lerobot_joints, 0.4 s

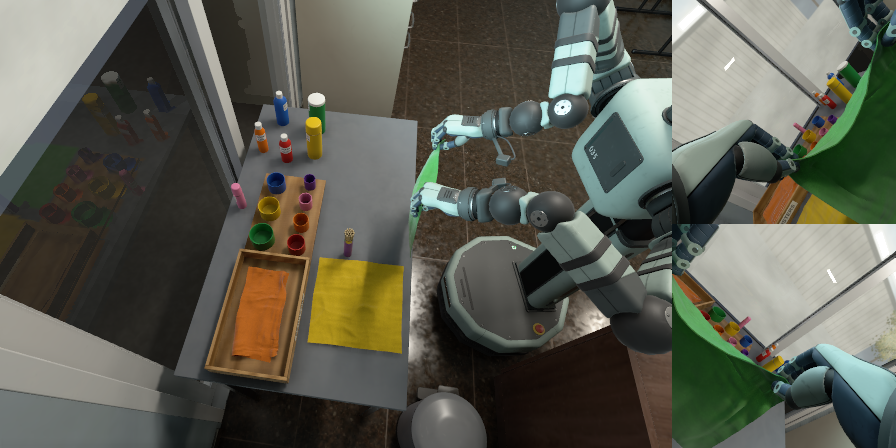R joints 140 -1 62 112 83 8 36, 504 -63 275, 31 -13 -94, 87 -35 34, 0, tips 13 39 102, 17 48 105, 3 47 104, -11 43 103. L joints 100 47 99 106 54 18 -63, 579 105 272, 30 -18 -94, -82 45 -35, 0, tips 13 -34 105, 18 -42 105, 5 -39 105, -10 -38 102. Torso joints 726. Base. Camera 789 547 971, -3 -50 -87, -100 4 1
{"right_j1.pos": 139.8, "right_j2.pos": -0.6, "right_j3.pos": 62.5, "right_j4.pos": 112.1, "right_j5.pos": 83.1, "right_j6.pos": 7.9, "right_j7.pos": 36.2, "right_grip.pos": 0, "right_thumb_x.pos": 12.9, "right_thumb_y.pos": 39.2, "right_thumb_z.pos": 101.6, "right_index_x.pos": 16.7, "right_index_y.pos": 47.5, "right_index_z.pos": 105.0, "right_middle_x.pos": 3.3, "right_middle_y.pos": 47.1, "right_middle_z.pos": 103.7, "right_ring_x.pos": -10.7, "right_ring_y.pos": 43.0, "right_ring_z.pos": 102.5, "left_j1.pos": 100.2, "left_j2.pos": 46.7, "left_j3.pos": 99.2, "left_j4.pos": 106.3, "left_j5.pos": 53.9, "left_j6.pos": 17.5, "left_j7.pos": -62.7, "left_grip.pos": 0, "left_thumb_x.pos": 12.7, "left_thumb_y.pos": -34.2, "left_thumb_z.pos": 104.7, "left_index_x.pos": 17.6, "left_index_y.pos": -41.6, "left_index_z.pos": 105.3, "left_middle_x.pos": 5.2, "left_middle_y.pos": -38.7, "left_middle_z.pos": 105.4, "left_ring_x.pos": -10.4, "left_ring_y.pos": -38.0, "left_ring_z.pos": 102.1, "t1.pos": 726.1, "forward.pos": 0.0, "left.pos": 0.0, "turn_left.pos": 0.0}

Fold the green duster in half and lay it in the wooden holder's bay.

{"right_j1.pos": 139.7, "right_j2.pos": -0.6, "right_j3.pos": 62.5, "right_j4.pos": 112.1, "right_j5.pos": 83.2, "right_j6.pos": 7.8, "right_j7.pos": 36.3, "right_grip.pos": 0, "right_thumb_x.pos": 14.8, "right_thumb_y.pos": 50.2, "right_thumb_z.pos": 96.6, "right_index_x.pos": 16.5, "right_index_y.pos": 36.5, "right_index_z.pos": 100.6, "right_middle_x.pos": 3.6, "right_middle_y.pos": 45.2, "right_middle_z.pos": 102.7, "right_ring_x.pos": -10.7, "right_ring_y.pos": 43.0, "right_ring_z.pos": 102.5, "left_j1.pos": 100.2, "left_j2.pos": 46.8, "left_j3.pos": 99.2, "left_j4.pos": 106.4, "left_j5.pos": 53.9, "left_j6.pos": 17.4, "left_j7.pos": -62.7, "left_grip.pos": 0, "left_thumb_x.pos": 14.7, "left_thumb_y.pos": -55.8, "left_thumb_z.pos": 94.6, "left_index_x.pos": 16.1, "left_index_y.pos": -27.5, "left_index_z.pos": 99.3, "left_middle_x.pos": 4.3, "left_middle_y.pos": -32.3, "left_middle_z.pos": 101.6, "left_ring_x.pos": -10.4, "left_ring_y.pos": -37.9, "left_ring_z.pos": 102.1, "t1.pos": 726.1, "forward.pos": 41.2, "left.pos": -8.8, "turn_left.pos": 10.8}
